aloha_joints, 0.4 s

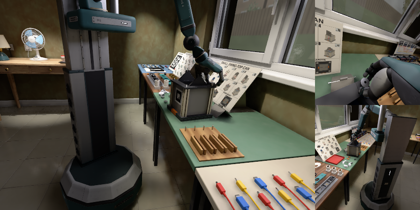R joints -37 66 94 -21 29, 538 393 902, -8 31 -95, 97 23 0, 28, tips 14 23 124, 23 67 125, 5 65 123. Torso joints 829. Base. Camera 959 -397 1095, -67 64 -36, 67 74 5
[-0.639, 1.156, 1.634, -0.360, 0.513, 0.29, 0.014, 0.023, 0.124, 0.023, 0.067, 0.125, 0.005, 0.065, 0.123, 0.829, 0.000, 0.000, 0.000]

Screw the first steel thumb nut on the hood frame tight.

[-0.646, 1.151, 1.625, -0.344, 0.350, 0.35, 0.015, 0.022, 0.125, 0.024, 0.071, 0.125, 0.006, 0.070, 0.124, 0.829, 0.000, 0.000, 0.000]
